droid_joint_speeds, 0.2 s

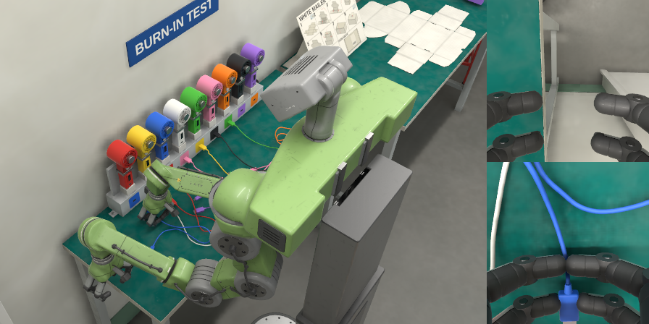R joints -29 23 7 70 139 111 84, 553 37 19, 18 -1 -98, 2 100 -1, 0, tips 18 -8 129, 18 6 129, -18 14 132, -18 -14 132. L joints 22 -17 54 78 115 154 2, 427 339 109, 0 0 -100, 0 100 0, 38, tips 18 27 131, 18 -27 131, -18 -27 130, -18 27 130. Torso joints 749. Base. Camera -352 795 1531, 40 -55 -73, -79 -61 3

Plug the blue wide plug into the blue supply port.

[0.04, 0.16, -0.07, -0.20, 0.09, -0.14, 0.03, 1.00, 0.000, 0.000, 0.000, 0.000, 0.000, 0.000, 0.000, 0.000, 0.000, 0.000, 0.000, 0.000, 0.00, 0.00, 0.00, 0.00, 0.00, 0.00, 0.00, 0.70, 0.000, 0.000, 0.000, 0.000, 0.000, 0.000, 0.000, 0.000, 0.000, 0.000, 0.000, 0.000, 0.000, 0.000, 0.000, 0.00]
